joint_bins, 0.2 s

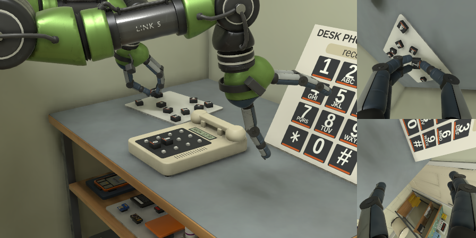R joints 10 -6 104 0 -91 0, 533 -300 1012, 72 -12 -68, 67 -12 73, 126, tips 0 -75 146, 12 74 147, -12 74 147. L joints 0 -4 90 -21 -94 -25, 481 265 917, 47 4 -88, -77 51 -38, 15, tips 0 15 145, 12 -17 146, -12 -16 146. Torso joints 838. Base. Camera 23 -1002 1339, 36 86 -35, 92 -40 -3

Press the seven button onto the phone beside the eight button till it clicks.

128 128 128 128 128 128 255 128 128 128 128 128 128 128 128 128 110 114 145 160 129 169 1 128 128 128 128 128 128 128 128 128 128 128 128 128
